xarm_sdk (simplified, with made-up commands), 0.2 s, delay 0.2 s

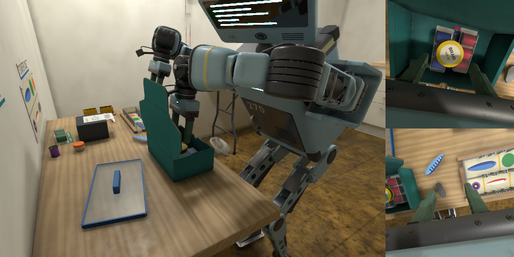R 494 -245 179, 31 0 -95, 0 -100 0, 54. L 502 4 94, 15 -1 -99, 0 -100 1, 77. Base. Camera 787 588 390, -45 -80 -39, -87 50 -1
right.set_servo_cartesian([493.7, -245.1, 179.0, 179.9, -18.2, 0.1])
right.set_gripper_position(415)
left.set_servo_cartesian([502.0, 4.5, 93.9, 179.4, -8.6, 0.1])
left.set_gripper_position(594)
base.move(0.0, 0.0, 0.0)

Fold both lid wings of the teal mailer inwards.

right.set_servo_cartesian([493.7, -245.2, 178.9, 179.8, -18.1, 0.1])
left.set_servo_cartesian([494.0, 4.9, 114.4, 179.5, -8.5, 0.1])
base.move(0.1, -0.2, 0.0)
